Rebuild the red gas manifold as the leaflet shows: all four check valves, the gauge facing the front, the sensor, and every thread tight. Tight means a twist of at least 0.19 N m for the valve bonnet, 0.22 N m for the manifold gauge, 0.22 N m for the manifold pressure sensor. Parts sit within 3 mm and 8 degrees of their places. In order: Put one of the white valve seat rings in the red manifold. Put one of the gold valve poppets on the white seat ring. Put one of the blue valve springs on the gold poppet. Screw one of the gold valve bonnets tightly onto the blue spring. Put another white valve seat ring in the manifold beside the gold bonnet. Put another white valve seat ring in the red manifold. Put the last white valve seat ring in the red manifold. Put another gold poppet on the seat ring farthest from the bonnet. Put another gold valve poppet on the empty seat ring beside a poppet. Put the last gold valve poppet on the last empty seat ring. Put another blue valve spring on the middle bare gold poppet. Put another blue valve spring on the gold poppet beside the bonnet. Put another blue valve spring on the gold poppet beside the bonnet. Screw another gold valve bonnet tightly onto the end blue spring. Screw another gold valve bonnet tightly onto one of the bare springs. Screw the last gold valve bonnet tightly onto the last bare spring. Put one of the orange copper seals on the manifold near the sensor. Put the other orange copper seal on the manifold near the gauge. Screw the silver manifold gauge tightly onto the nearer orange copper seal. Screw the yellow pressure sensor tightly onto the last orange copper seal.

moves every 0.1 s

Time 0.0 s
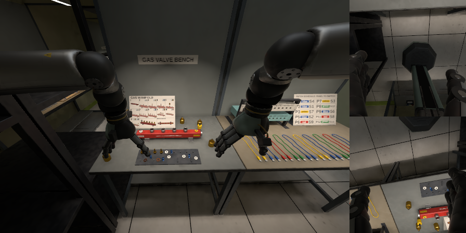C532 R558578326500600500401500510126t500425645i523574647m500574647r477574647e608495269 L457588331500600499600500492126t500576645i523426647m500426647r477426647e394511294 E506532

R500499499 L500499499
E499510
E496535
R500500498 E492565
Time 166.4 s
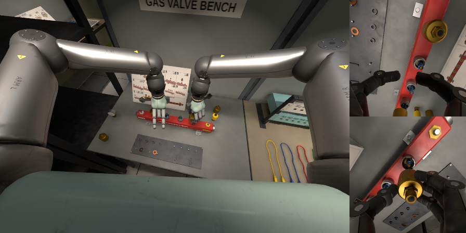C557 R530645349499600500555500416038t500476643i523519645m500531647r477521645e590544319 L481643352500600499503501600022t500521629i523397629m500481631r477401632e420542325 E502557

R501498499
hold
R501499499
hold
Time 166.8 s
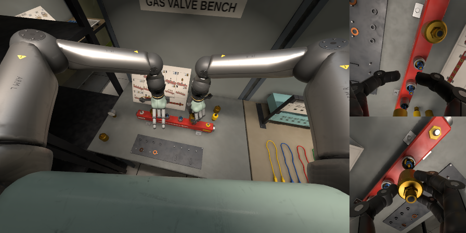C557 R530645350499600500555500416038t500476643i523519645m500531647r477521645e590544319 L481644351500600499503501600022t500521629i523397629m500481631r477401632e420542325 E502557

hold
hold
R506500502
R512501506
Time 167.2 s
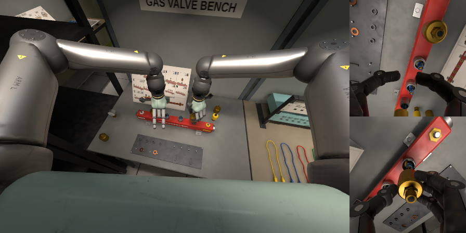C557 R532645351499600500555500416038t500476643i523519645m500531647r477521645e591544319 L481644351500600499503501600022t500521629i523397629m500481631r477401632e420542325 E502557

R512502506
R508503503
R503506501
R500507499t500525491i500492497r500488496
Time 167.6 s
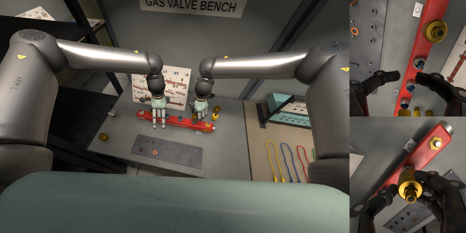C557 R535648352499600500555500416038t500476643i523519645m500531647r477521645e592545318 L481644351500600499503501600022t500521629i523397629m500481631r477401632e420542325 E502557

R499508498
R499507498
R500507499
R500508499
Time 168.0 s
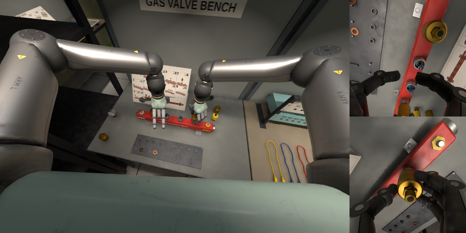C557 R535652352499600500555500416038t500475644i523518644m500531647r477521645e592547319 L481644351500600499503501600022t500521629i523397629m500481631r477401632e420542325 E502557

R500508499
R500507499
R500505499500501500500
R500502498500504500500
